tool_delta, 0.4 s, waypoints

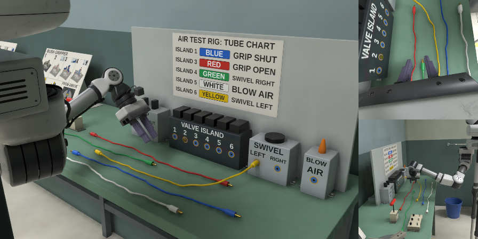R -98 421 1053, 56 78 -30, -48 1 -88, 32. Base. Camera 521, 0 33 95, 100 1 0

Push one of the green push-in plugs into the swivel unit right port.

R432503526485500517500
